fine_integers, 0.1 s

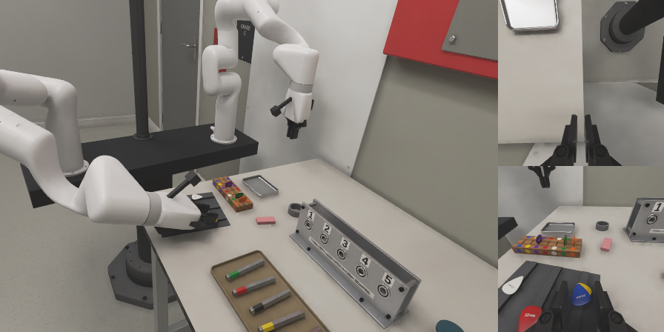R 627 -120 34, 2 91 -41, 100 -3 0, 35. L 479 330 140, 0 0 -100, -99 13 0, 10. Camera 1190 -485 537, -66 59 -46, 61 78 11
62736,-12044,3411,-15345,-14907,-9924,3485,47916,33011,13977,20680,-23647,1,1000

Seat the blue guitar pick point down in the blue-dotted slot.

62738,-12054,3432,-15349,-14910,-9924,1683,47919,33006,13975,20685,-23643,6,1000
